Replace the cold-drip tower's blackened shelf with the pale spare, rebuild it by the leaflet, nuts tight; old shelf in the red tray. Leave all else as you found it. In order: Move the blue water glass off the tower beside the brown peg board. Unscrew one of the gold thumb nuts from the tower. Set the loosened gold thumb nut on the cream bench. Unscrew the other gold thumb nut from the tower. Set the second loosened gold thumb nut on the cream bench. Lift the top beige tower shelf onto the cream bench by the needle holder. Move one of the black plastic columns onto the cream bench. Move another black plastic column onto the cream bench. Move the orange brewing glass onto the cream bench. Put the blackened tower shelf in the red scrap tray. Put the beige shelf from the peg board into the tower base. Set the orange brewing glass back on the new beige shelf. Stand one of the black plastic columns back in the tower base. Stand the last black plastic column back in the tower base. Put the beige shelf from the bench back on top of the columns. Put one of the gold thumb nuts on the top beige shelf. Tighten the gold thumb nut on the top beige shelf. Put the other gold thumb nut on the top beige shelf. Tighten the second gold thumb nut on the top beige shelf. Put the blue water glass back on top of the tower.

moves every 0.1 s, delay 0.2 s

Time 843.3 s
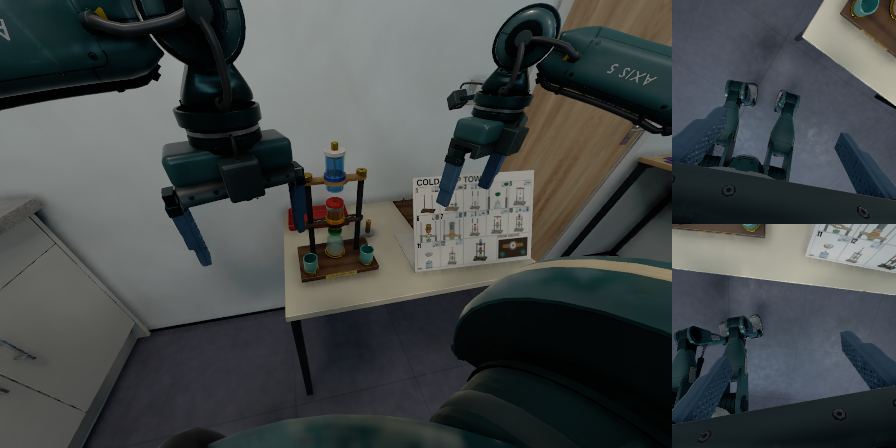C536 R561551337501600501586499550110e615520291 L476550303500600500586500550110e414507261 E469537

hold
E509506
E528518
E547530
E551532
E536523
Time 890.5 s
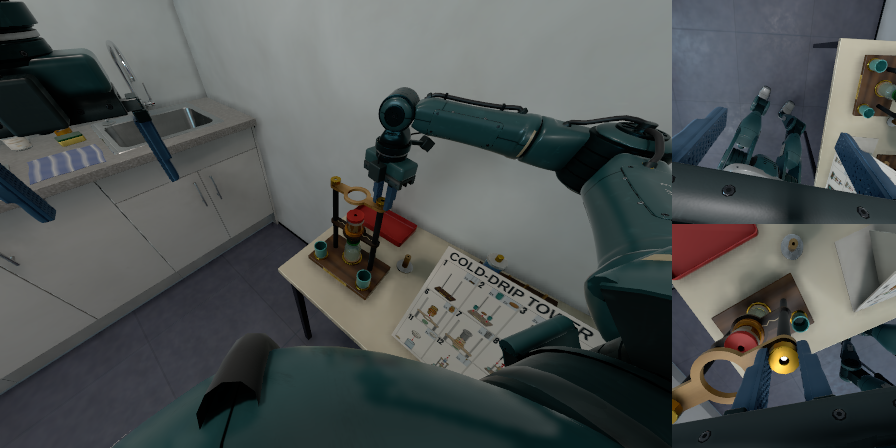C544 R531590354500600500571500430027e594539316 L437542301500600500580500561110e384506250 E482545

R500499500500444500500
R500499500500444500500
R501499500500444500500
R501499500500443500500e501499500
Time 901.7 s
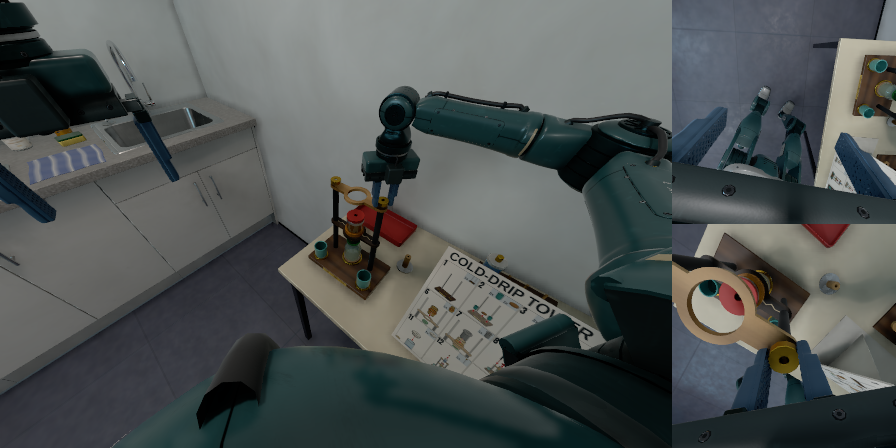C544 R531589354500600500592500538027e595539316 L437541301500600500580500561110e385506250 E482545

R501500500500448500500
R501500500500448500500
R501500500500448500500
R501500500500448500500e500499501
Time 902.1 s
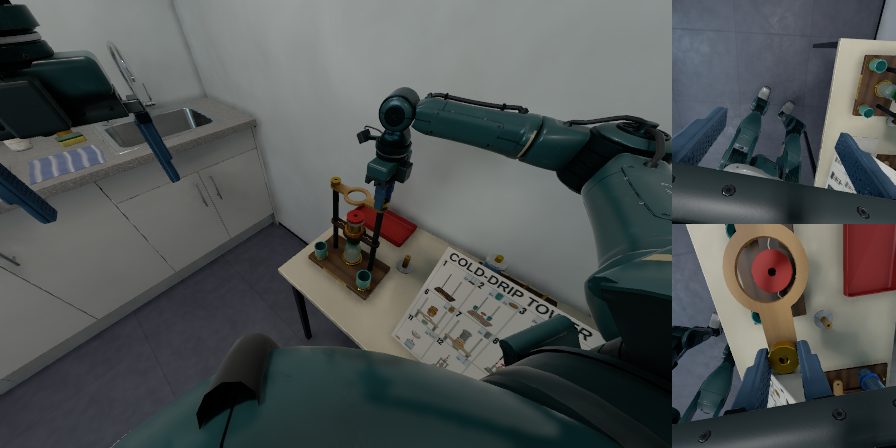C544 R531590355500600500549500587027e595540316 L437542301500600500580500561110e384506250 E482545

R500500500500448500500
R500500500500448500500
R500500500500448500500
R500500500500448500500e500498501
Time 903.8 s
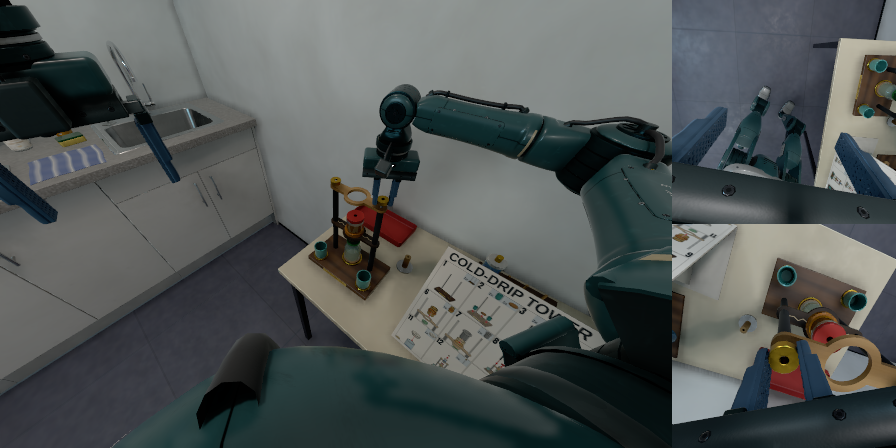C544 R531588354500600500401500516027e594539316 L437542301500600500580500561110e384506250 E482545

R496488492500509500500e499491500
R493492489500514500500
R492497487500518500500
R492500485500519500500
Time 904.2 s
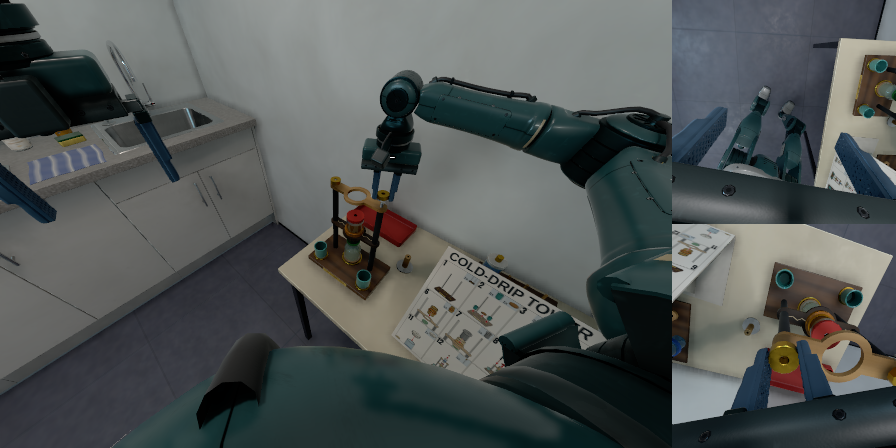C544 R530582352500600500404500529027e594536316 L437541301500600500580500561110e384506250 E482545

R492501485499519500500
R491501483499519500500
R489503480500519500500
R489507481500520500500
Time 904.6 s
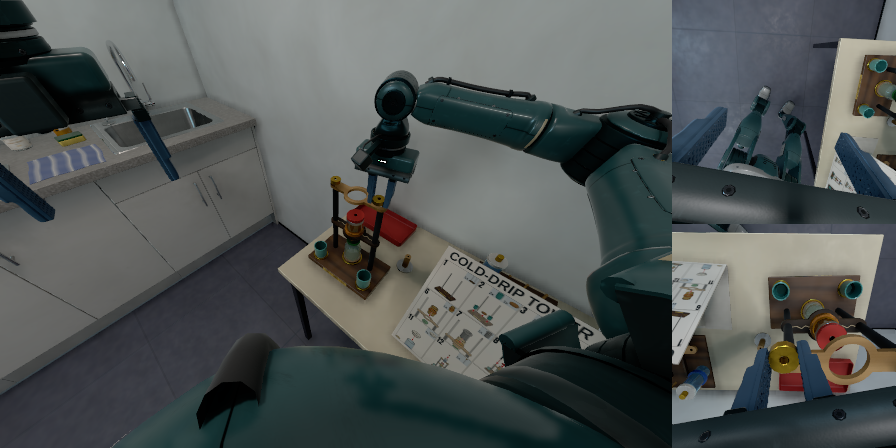C544 R526582345500600500416500555027e594536316 L437541301500600500580500561110e384506250 E482545

R491510484500519500500
R493512487500519500500
R494513490500519500500
R496510494500519500500
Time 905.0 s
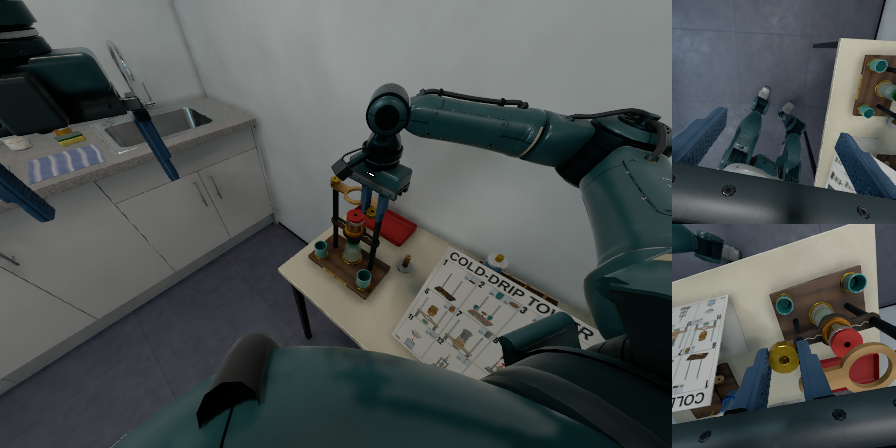C544 R522586338500600500435500576027e593538317 L437541301500600500580500561110e384506250 E482545

R498507497500520501500
R499506498500520501500e501500498
R500507498500519500500e500499500
R499509497500519500500
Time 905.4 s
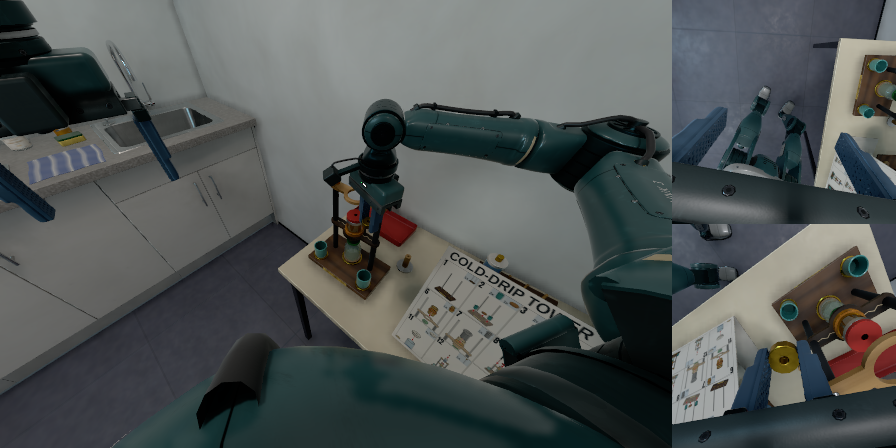C544 R521590336499600500460500592027e593539317 L437541301500600500580500561110e384506250 E482545

R498512497500519500500
R498514497500519500500
R498516496500519500500
R498517496500519500500
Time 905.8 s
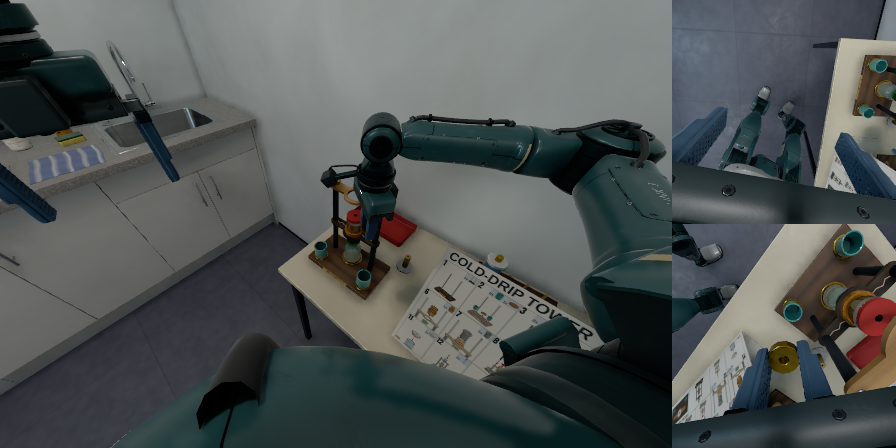C544 R520595335500600500488500599027e592541317 L437542301500600500580500561110e384506250 E482545

R498516496500519500500
R498516496500519501500
R497516496500519501500
R498516496499520500500
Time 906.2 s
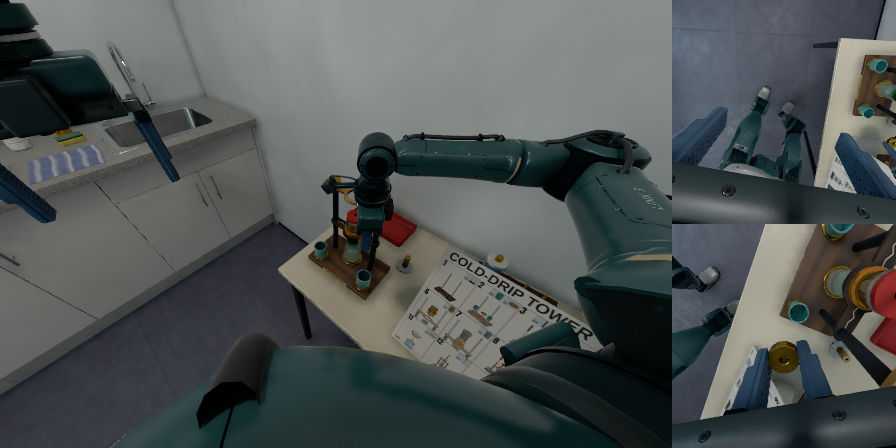C544 R519602333500600501517499599027e592544317 L437542301500600500580500561110e384506250 E482545

R498516496500519500500e497504501
R498516496500519500500
R497515496500519500500
R497516496500519500500
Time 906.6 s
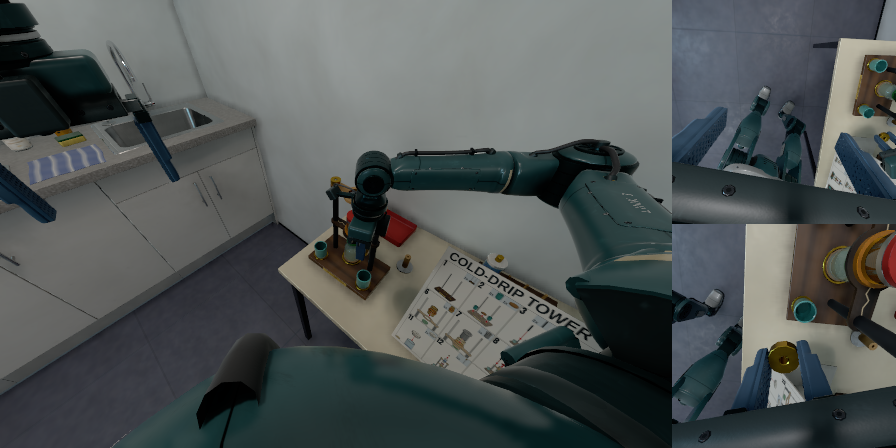C544 R518610332500600500544500590027e591547318 L437542301500600500580500561110e384506250 E482545

R498517496500519500500
R498516496500519500500
R498516496500519501500
R498516496500520501500
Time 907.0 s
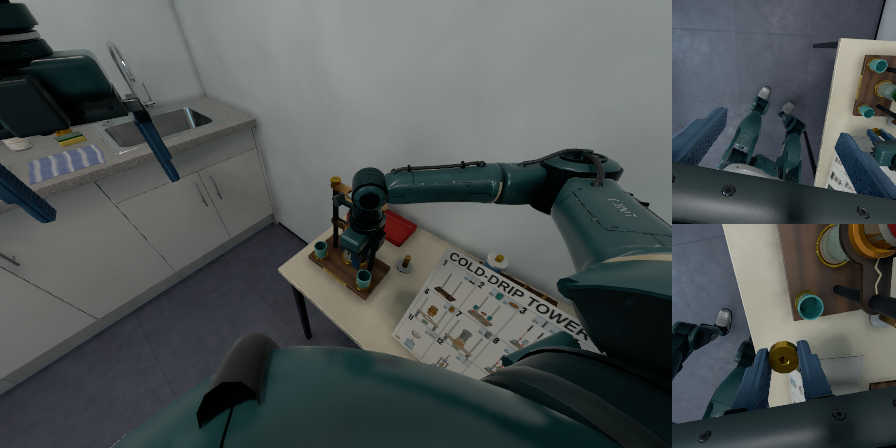C544 R517617330500600500568500573027e589551318 L437542301500600500580500561110e384506250 E482545

R498516496500519500500
R497516496500519500500
R497516496500519500500e496506501
R498516496500519500500
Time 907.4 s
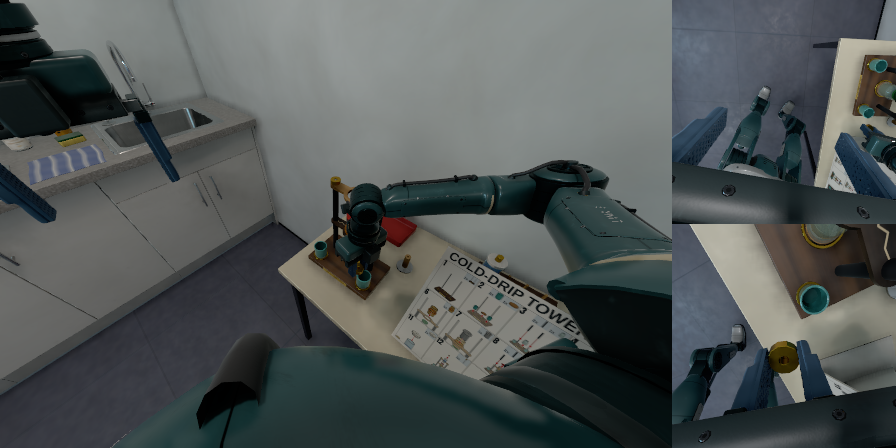C544 R516624328500600501586500551027e588555317 L437542301500600500580500561110e384506250 E482545

R498515496500519500500
R498516496500520500500
R498516496500519500500
R497516496500519501500
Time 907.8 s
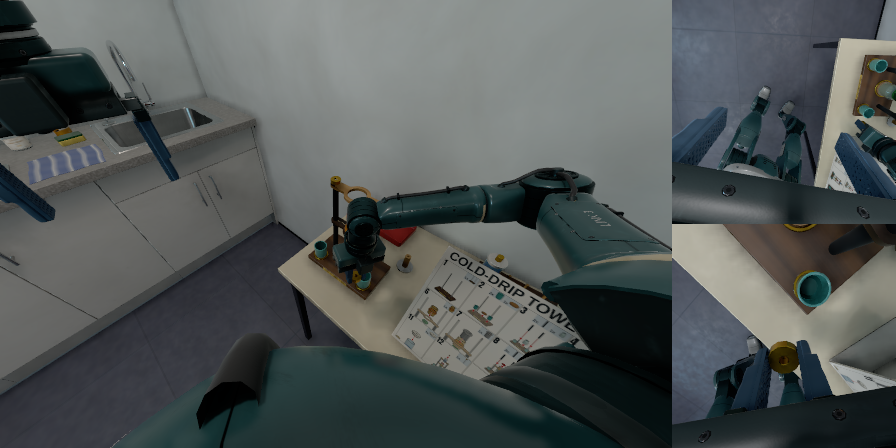C544 R515631327500600501597500524027e587559317 L437541301500600500580500561110e384506250 E482545

R497516496500519501500
R498516496500520500500
R498516496500519500500
R498516496500519500500
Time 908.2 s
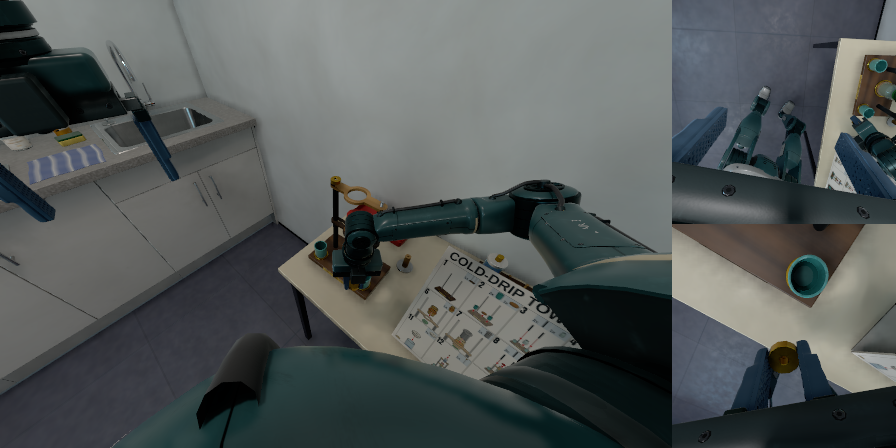C544 R514638325500600501600500495027e586564316 L437541301500600500580500561110e384506250 E482545

R498515496500518500500
R498509498500511500500
R499503499e498499501
hold
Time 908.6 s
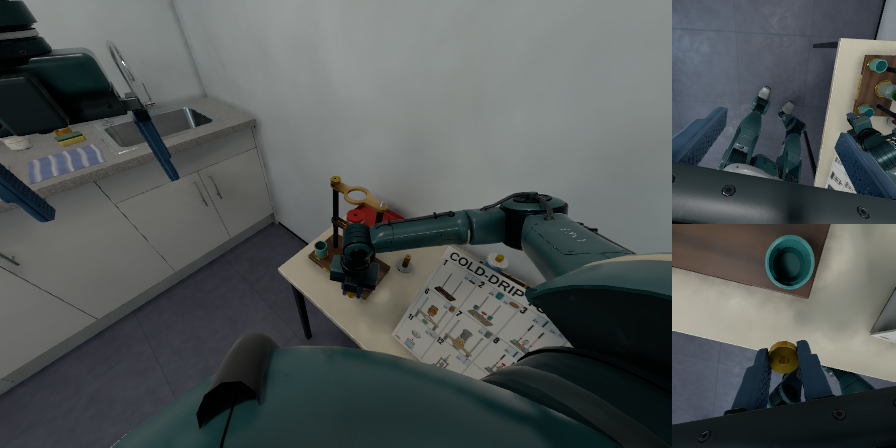C544 R514644324500600501596500471027e584568315 L437541301500600500580500561110e384506250 E482545

hold
R499506498500508500500
R498513497500516500500
R498514497500520500500
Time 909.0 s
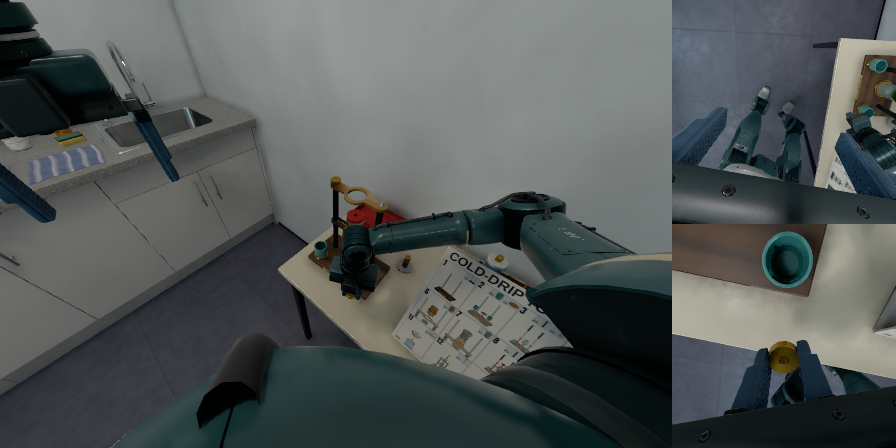C544 R513645323500600501594500467027e584568315 L437541301500600500580500561110e384506250 E482545

R499510498500519500500
R499508498500519501500
R499510498500517501500
R498521497500511500500
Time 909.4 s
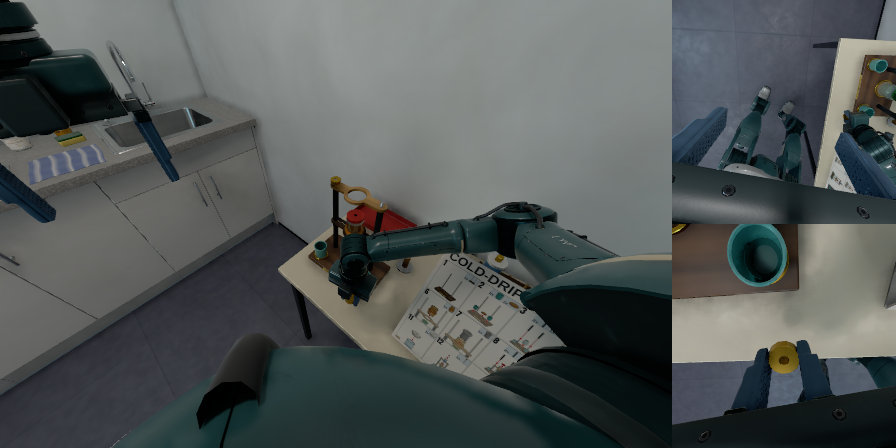C544 R513650322500600501581500441027e583573314 L437541301500600500580500561110e384506250 E482545

R498532496e490513497
R499531497
R499523499
R500515500
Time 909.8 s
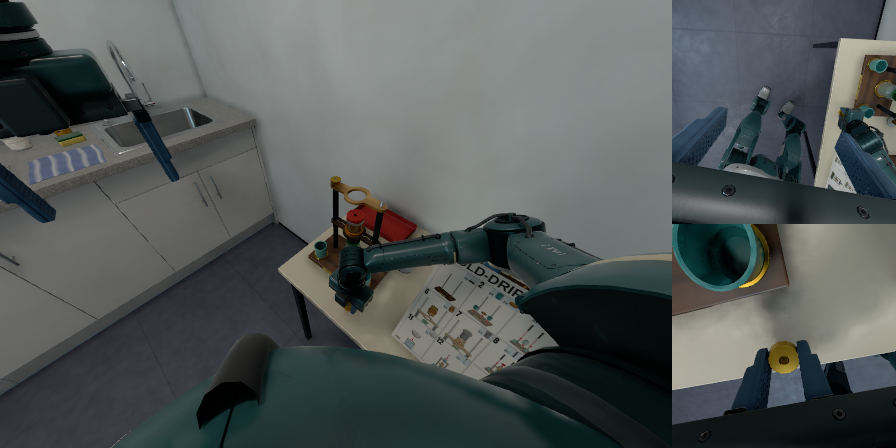C544 R512661321500600501575500434027e580578312 L437541301500600500580500561110e384506250 E482545

R500510500
R500505500
hold
hold
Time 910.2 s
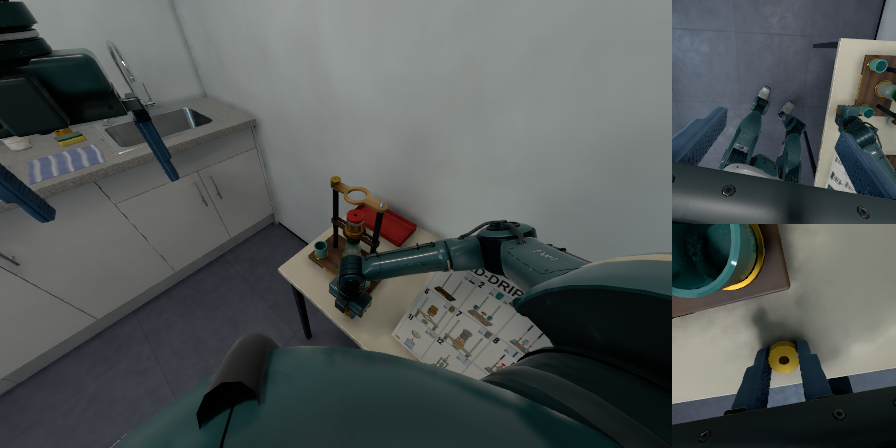C544 R512666321500600501575500434027e579580311 L437541301500600500580500561110e384506250 E482545

R500501500
hold
R500502500
hold
hold
R500501500500500500511
R500500500
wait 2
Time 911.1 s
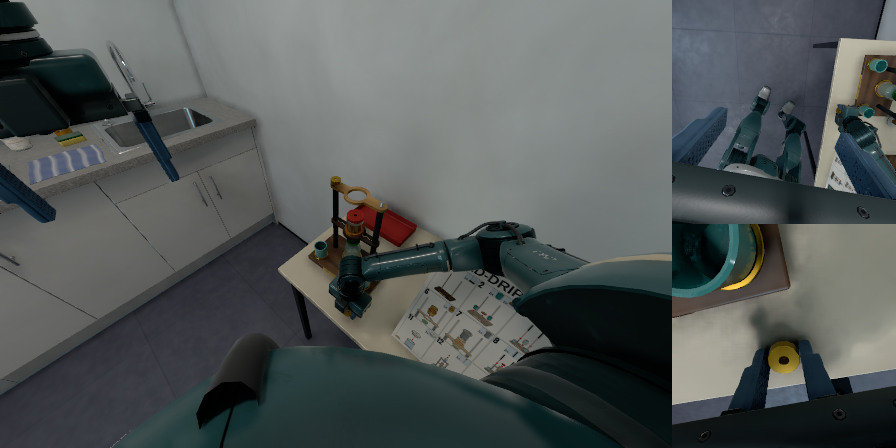C544 R512666321500600501575500434038e578580311 L437541301500600500580500561110e384506250 E482545

hold
R500491501500500500506
R500481501
R499471505500503500500
R497465509499507500500e504484508
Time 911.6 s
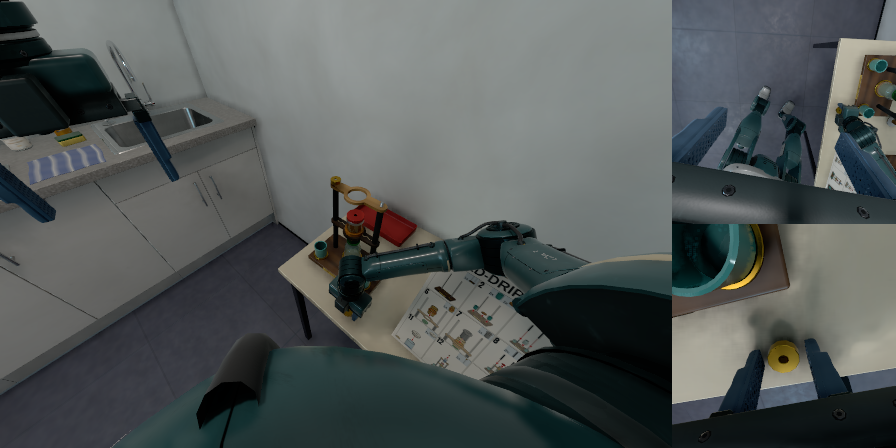C544 R512663321500600501575500434044e580579312 L437541301500600500580500561110e384506250 E482545

R494459516499511500500e501482510
R491455520500514500500e498483510
R490453522500516500500e495483510
R491453522500517500500e494483510
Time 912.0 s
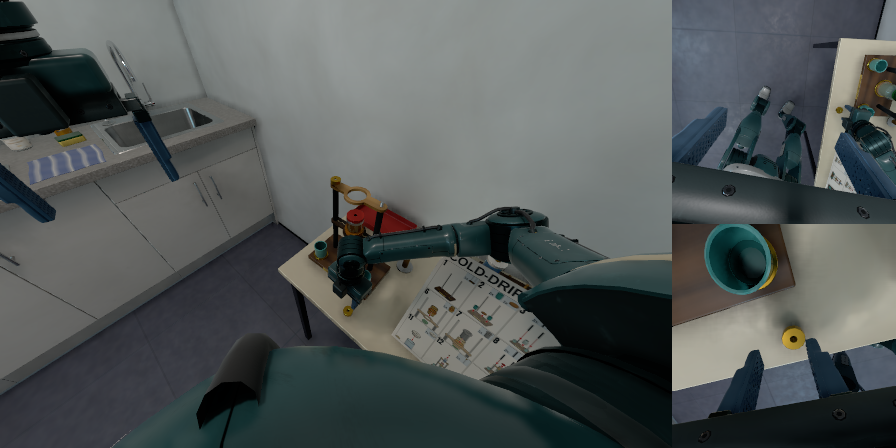C544 R510647326500600500566500425044e581572315 L437541301500600500580500561110e384506250 E482545

R491453523500517500500e492483510
R490454522499516499500e490483510
R490454522499516499500e488482510
R491453522500516500500e488481510
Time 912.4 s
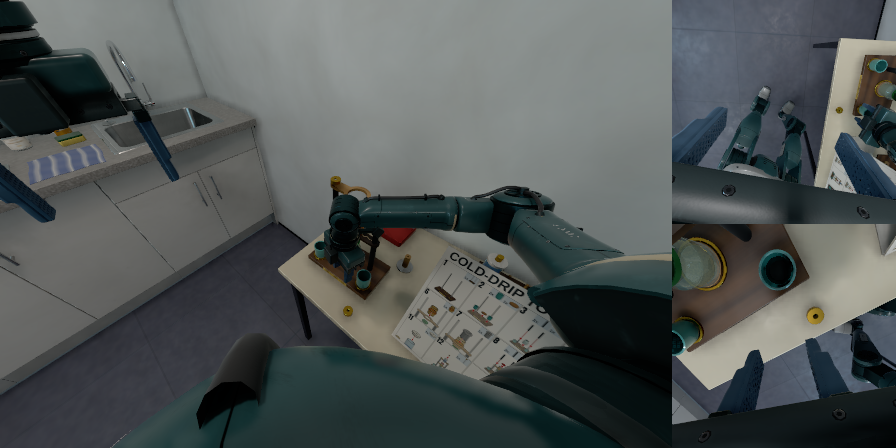C544 R506627336500600501546501411044e577564320 L437541301500600500580500561110e384506250 E482545

R491454522500516500500
R491454523500516500500
R491456521500516500500
R492459519500517500500
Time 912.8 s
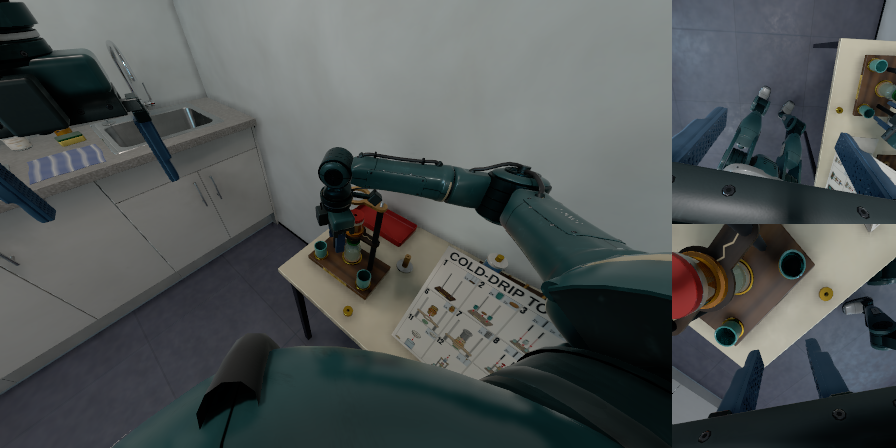C544 R502607345500600500523500403044e572556324 L437541301500600500580500561110e384506250 E482545

R494469516500517500500
R496477515500518500500
R498476523500516499500
R500472532500514499500
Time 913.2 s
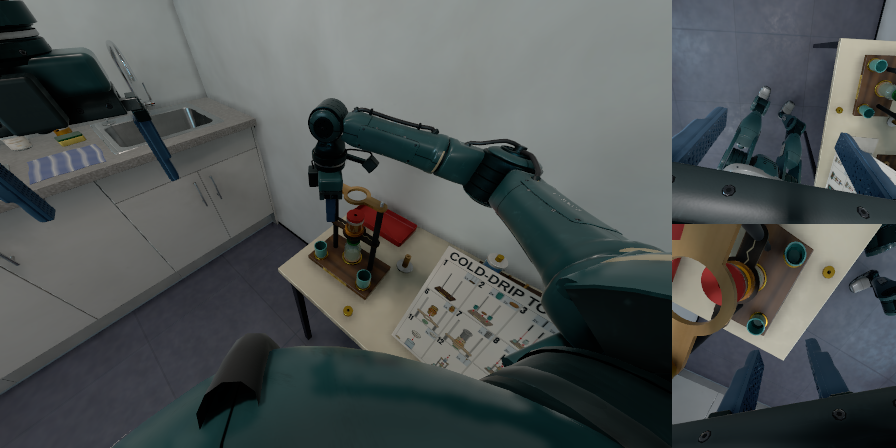C544 R499591353500600500497500400044e566550326 L437541301500600500580500561110e384506250 E482545

R503475541500512500500e482479504
R507483545501511500500e484481502
R510492542501510500500
R509498534501509500500
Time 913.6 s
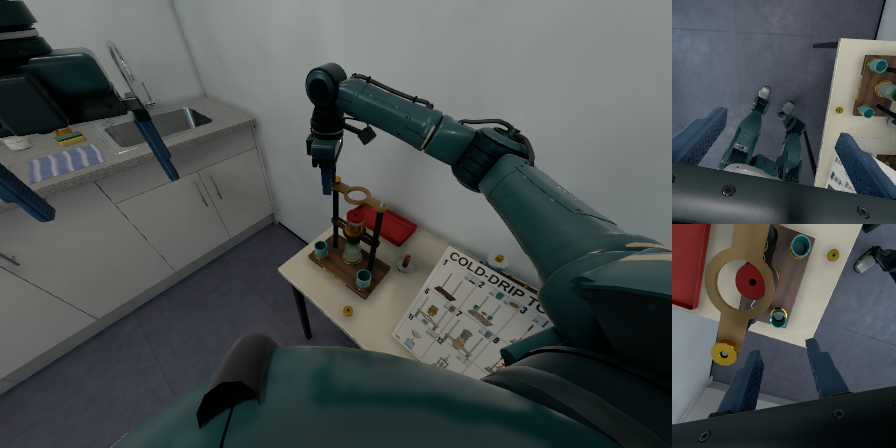C544 R500580368500600499477499403044e559542327 L437541301500600500580500561110e385506251 E482545

R506501519
hold
hold
hold
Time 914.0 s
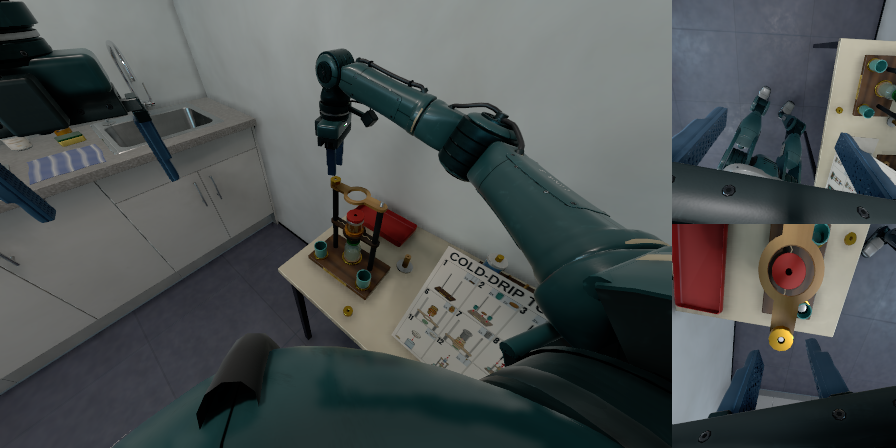C544 R503579379500600500467500406044e555540328 L437541301500600500580500561110e384506250 E482545

hold
hold
R500516501
R500530501
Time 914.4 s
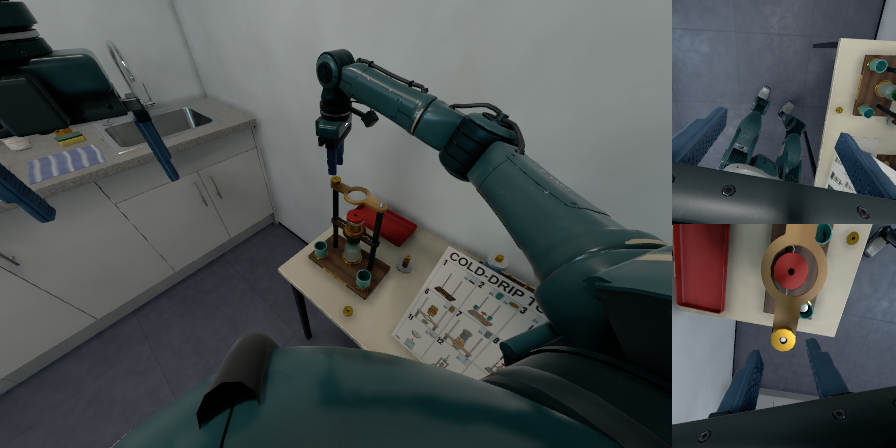C544 R503579379500600500467500406044e555540328 L437541301500600500580500561110e384506250 E482545

R500529501
R500517500
R500508499
hold
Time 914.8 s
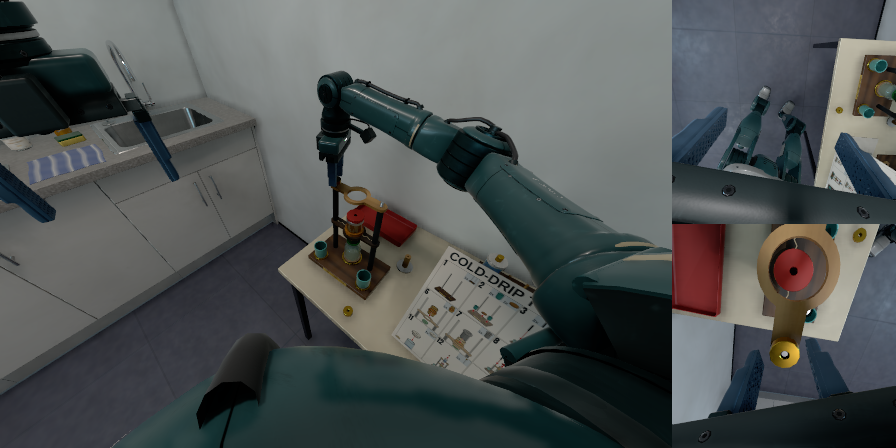C544 R503589379500600500467500406044e555546327 L437541301500600500580500561110e384506250 E482545

hold
R499500500500500500460
R500500500500500500460
R500500500500500500460
hold
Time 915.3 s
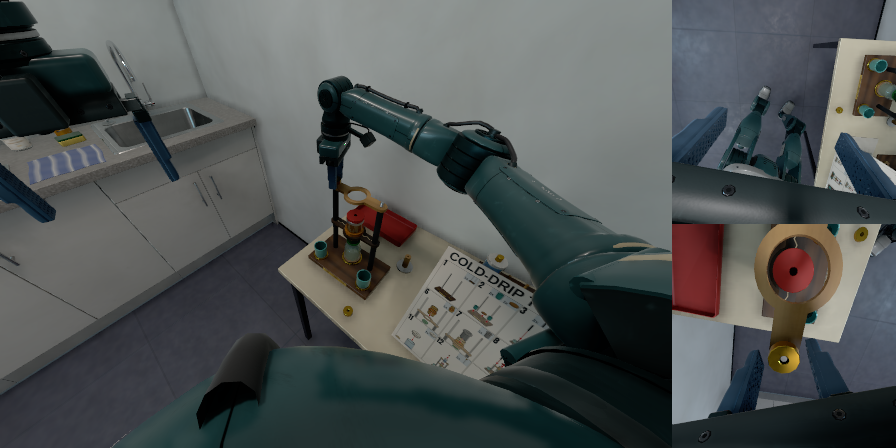C544 R503590379500600500467500406036e556546327 L437541301500600500580500561110e384506250 E482545

hold
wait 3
R500500500500497500500
R500500500500490500500
R500500500500471500500
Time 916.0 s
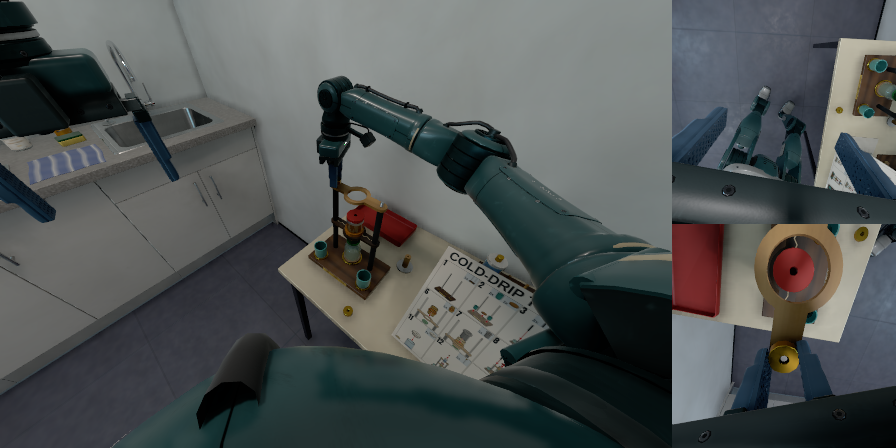C544 R503590379500600500468500405027e556546327 L437541301500600500580500561110e384506250 E482545

R500500500500453500500e500495501
R500500500500446500500
R500500500500444500500
R500500500500444500500
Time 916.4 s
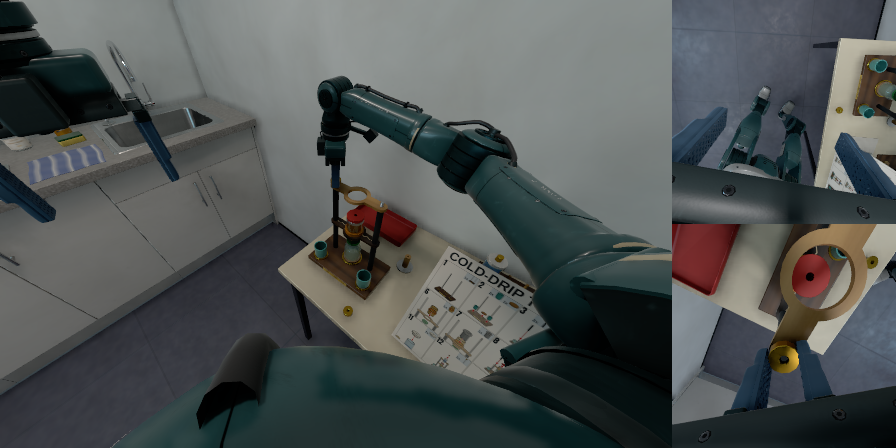C544 R503590379500600500517500401027e556545327 L437541301500600500580500561110e384506250 E482545

R500500500500443500500
R500500500500443500500e500495501
R500500500500444500500
R500500500500444500500
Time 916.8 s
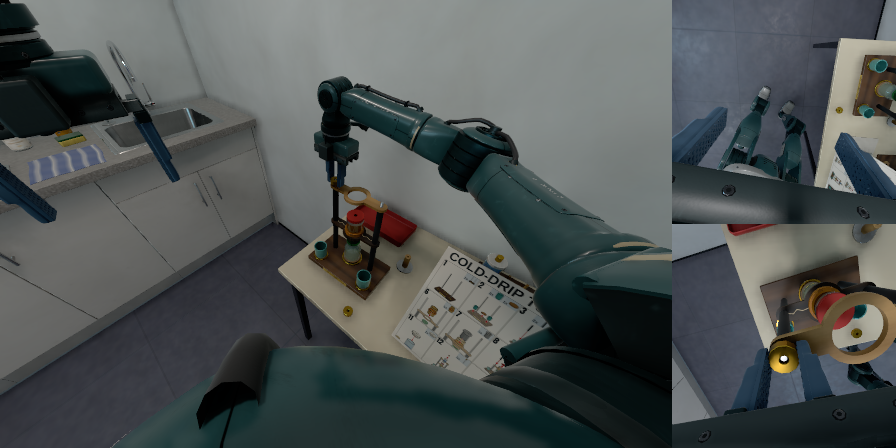C544 R503590379500600500584500446027e556544327 L437542301500600500580500561110e384506250 E482545

R500500500500443500500
R500500500500444500500
R500500500500443500500e499496501
R500500500500443500500
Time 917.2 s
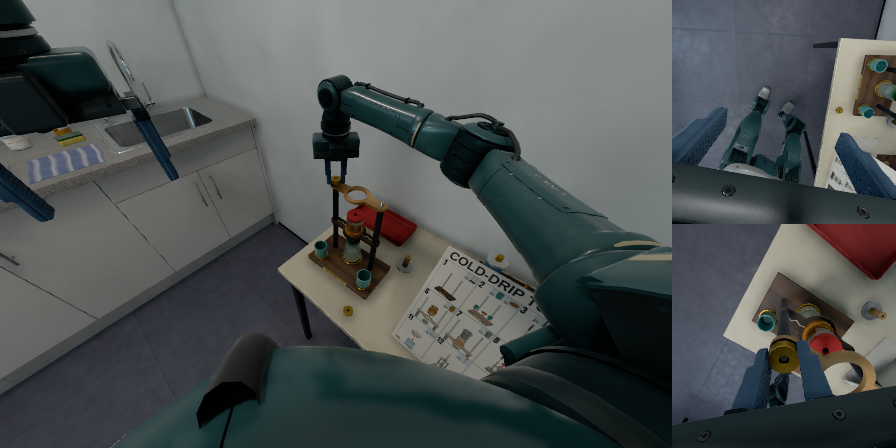C544 R503590379500600500597500526027e556543327 L437541301500600500580500561110e384506250 E482545

R500500500500444500500
R500500500500444500500
R500500500500444500500
R500500500500444500500e501496500
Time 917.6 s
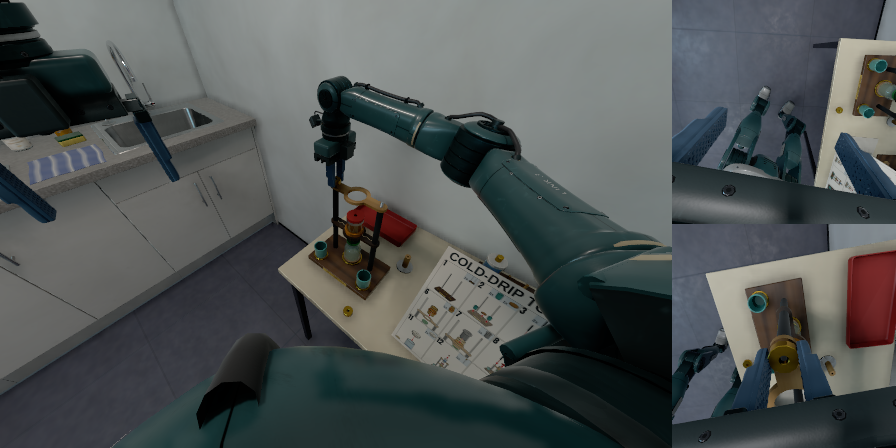C544 R503590379500600500545500589027e556543328 L437541301500600500580500561110e384506250 E482545

R500500500500443500500
R500500500500444500500
R500500500500443500500
R500500500500444500500
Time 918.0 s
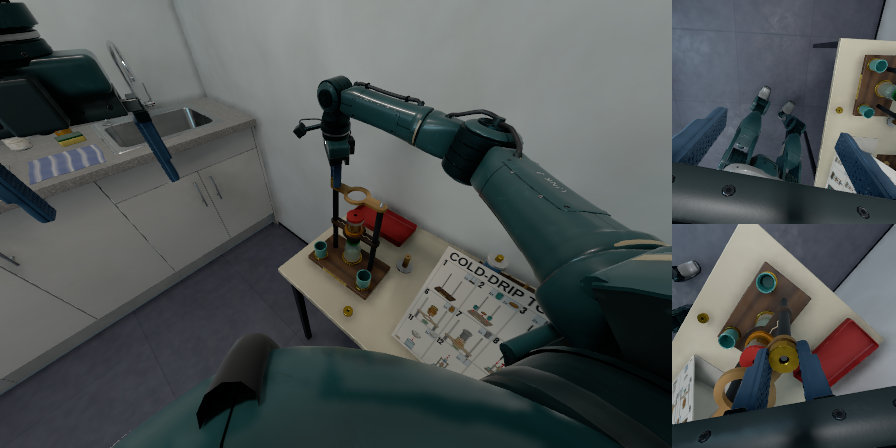C544 R503590379500600500465500593027e556542328 L437541301500600500580500561110e384506250 E482545

R500500500500448500500e501496500
R500500500500467500500
hold
hold
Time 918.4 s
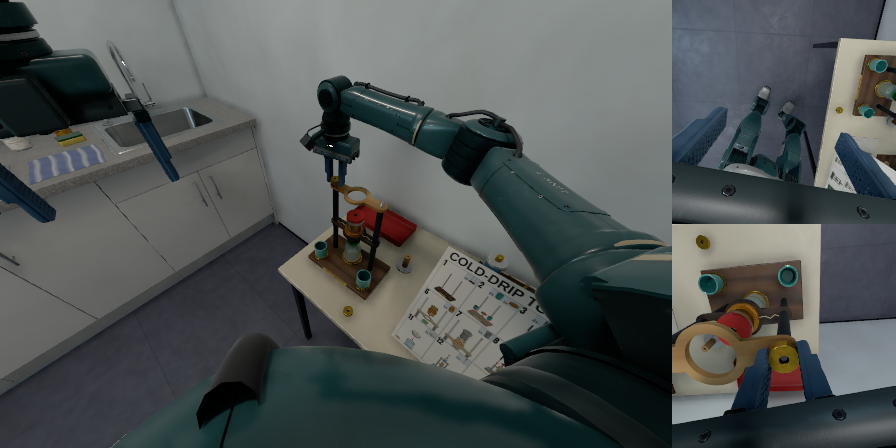C544 R503590379500600500409500542027e556541328 L437541301500600500580500561110e384506250 E482545

hold
R500500500500504500510
R500500500500511500509
R500500500500529500500
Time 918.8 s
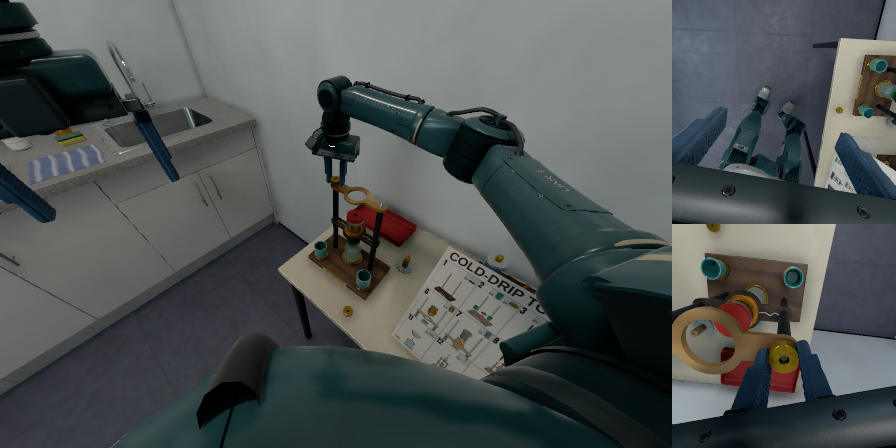C544 R503590379500600500408500539028e556541328 L437541301500600500580500561110e384506250 E482545

R500500500500546500500
R500500500500555500500
R500500500500556500500e500501500
R499500500500557500500
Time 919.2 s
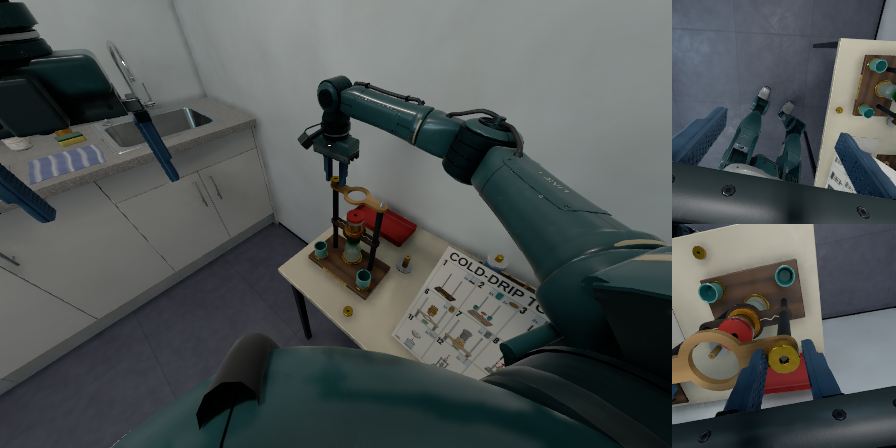C544 R503590379500600500437500578036e556542328 L437541301500600500580500561110e384506250 E482545

R500500500500556500500
R500500500500556500500e500499500
R500500500500556500500
R500500500500557500500
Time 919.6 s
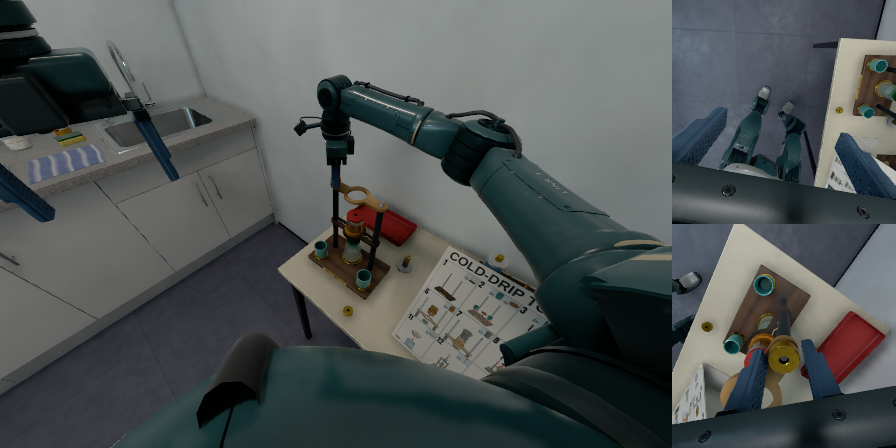C544 R503590379500600500516500599036e556542328 L437541301500600500580500561110e384506250 E482545

R500501500500556500500
R500500500500556500500e500501500
R500499500500557500500
R500499500500557500500
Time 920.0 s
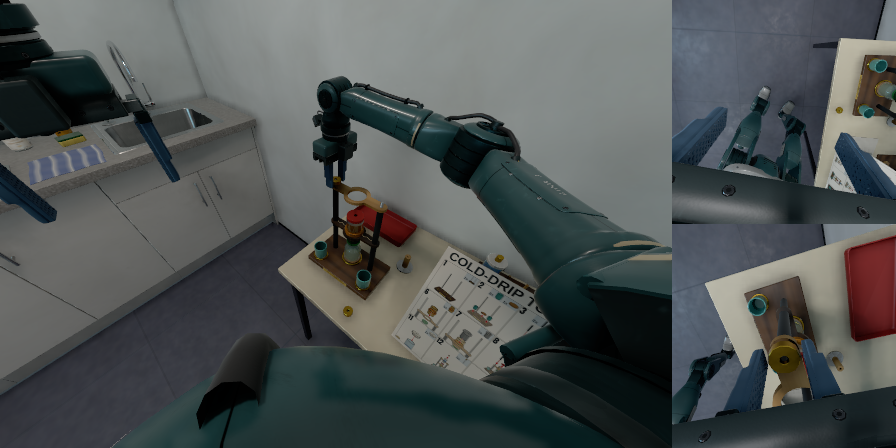C544 R503590379500600500584500554036e556543327 L437542301500600500580500561110e384506250 E482545

R500500500500557500500e499502500
R500501500500557500500
R500500500500557500500
R500500500500557500500e500500500
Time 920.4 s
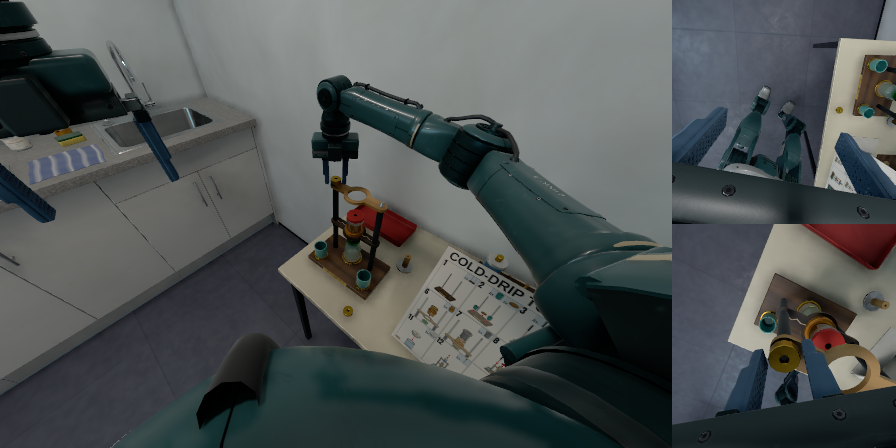C544 R503590379500600500596500474036e556544327 L437541301500600500580500561110e384506250 E482545

R500500500500556500500
R500500500500557500500
R500500500500556500500
R500500500500555500500e500501500
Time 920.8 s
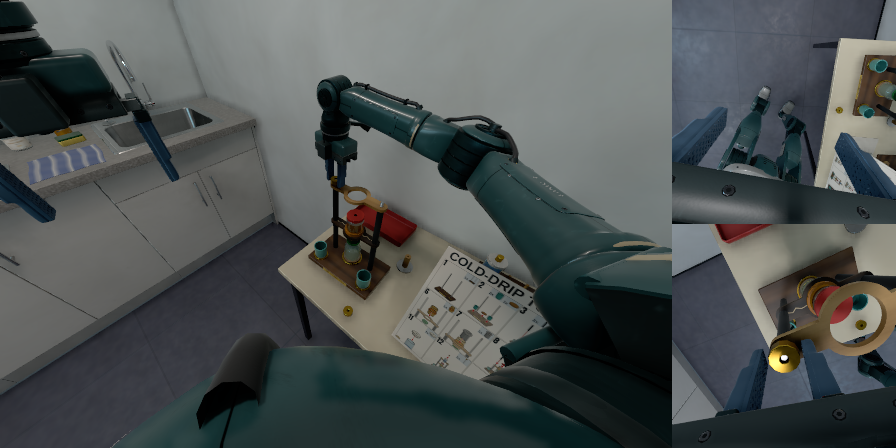C544 R503590380500600500544500410036e555545327 L437541301500600500580500561110e384506250 E482545

R500500500500552500500
R500500500500533500500
R500500500500513500500
R500500500
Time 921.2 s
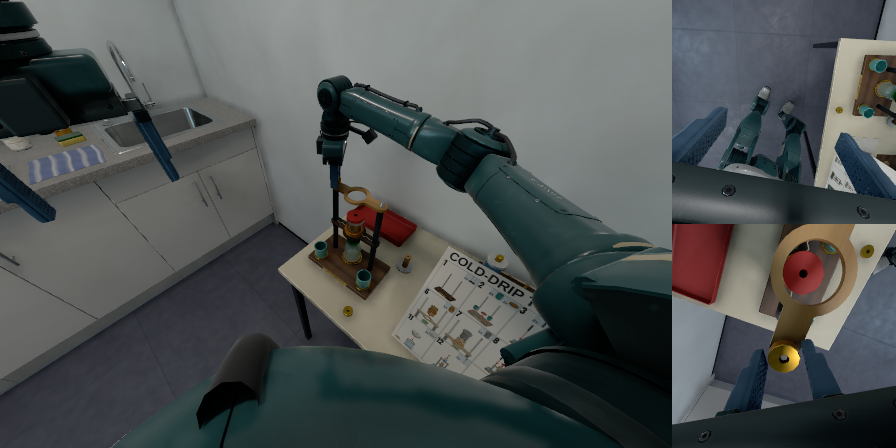C544 R503590379500600500469500405036e555546327 L437541301500600500580500561110e384506250 E482545

hold
R500500500500499500464
R500500500500495500500
R500500500500489500500
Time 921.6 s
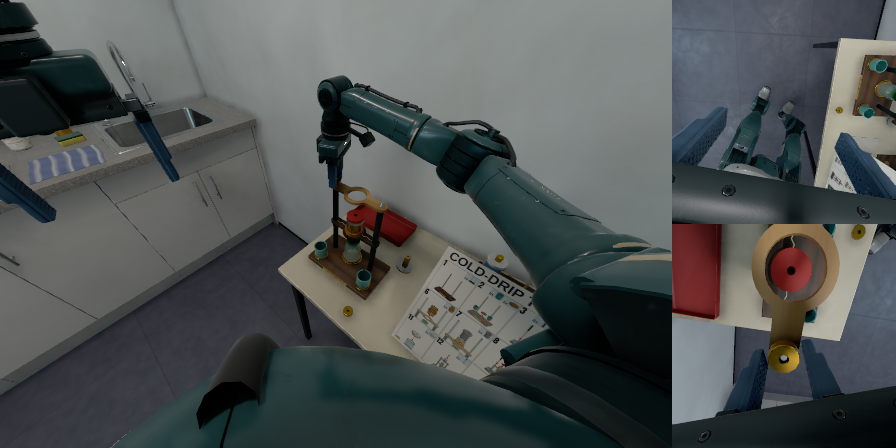C544 R503590379500600500465500406036e555546327 L437541301500600500580500561110e384506250 E482545

R500500500500471500500
R500500500500454500500e501496500
R500500500500446500500
R500500500500444500500
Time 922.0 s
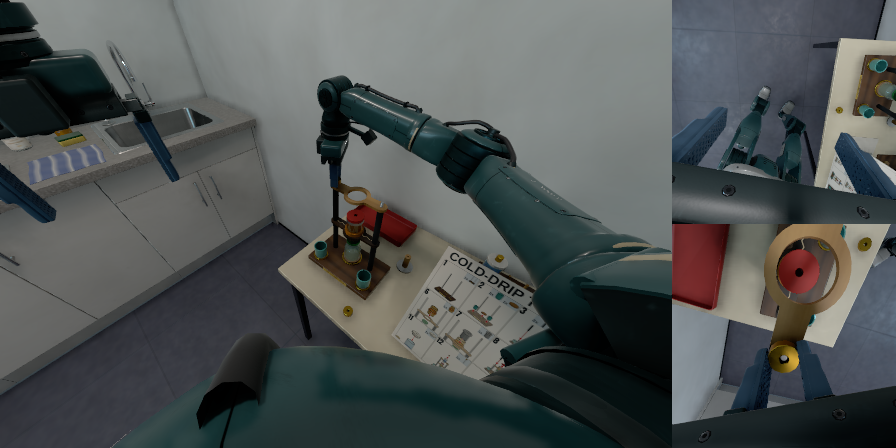C544 R503590379500600500495500400027e555545327 L437541301500600500580500561110e384506250 E482545

R500500500500443500500
R500500500500443500500
R500500500500443500500e502494500
R500500500500444501500
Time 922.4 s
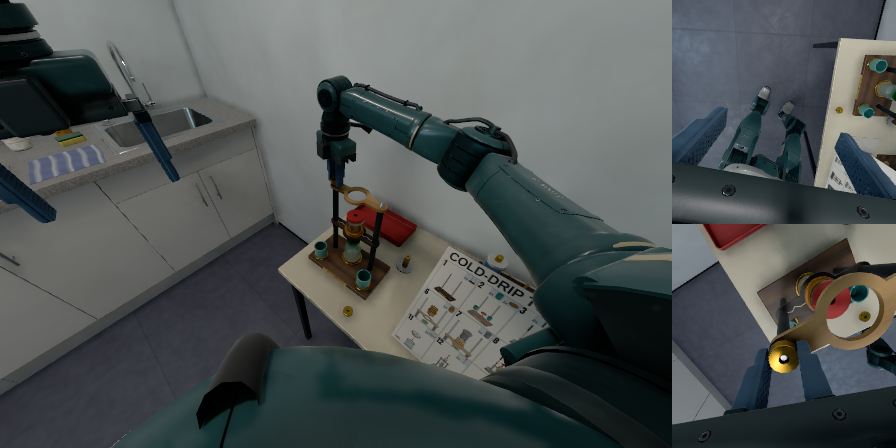C544 R503590379500600500570500429027e555545327 L437542301500600500580500561110e384506250 E482545

R500500500500444500500
R500500500500443500500
R500500500500443500500
R500500500500443500500
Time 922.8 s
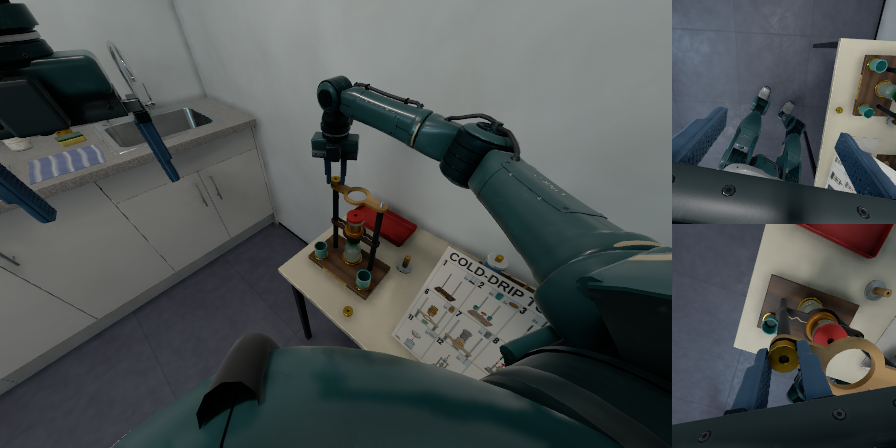C544 R503590379500600500600500504027e556543328 L437542301500600500580500561110e384506250 E482545

R500500500500444500500e500496501
R500500500500444500500
R500500500500443500500
R500500500500443500500
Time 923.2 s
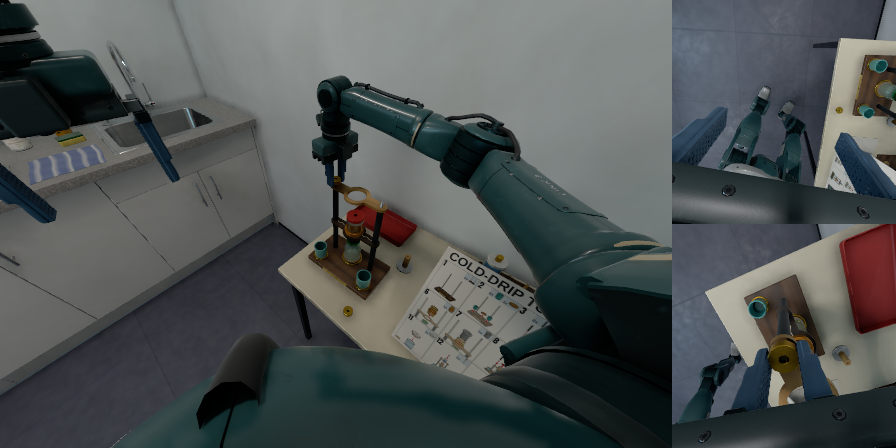C544 R503590379500600500564499577027e556542328 L437541301500600500580500561110e384506250 E482545

R500500500500444500500
R500500500500444500500e500495501
R500500500500443500500
R500500500500444500500
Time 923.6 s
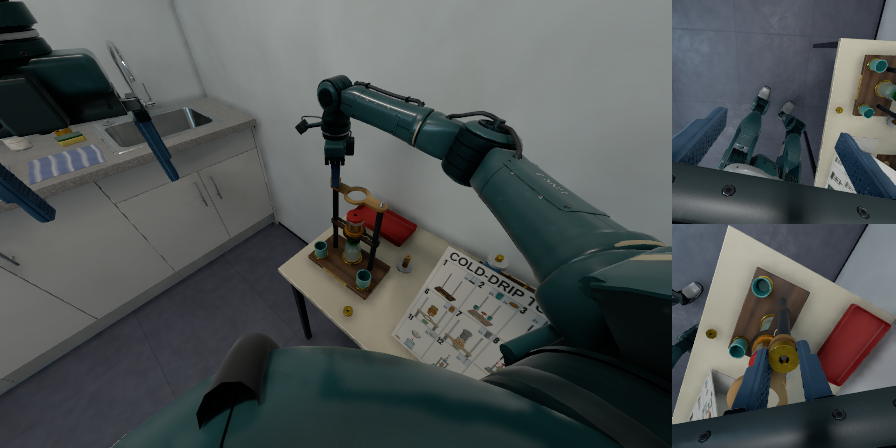C544 R503590379500600501485499599027e556542328 L437541301500600500580500561110e384506250 E482545

R500500500500443500500
R500500500500447500500
R500500500500466500500
R500500500500487500500
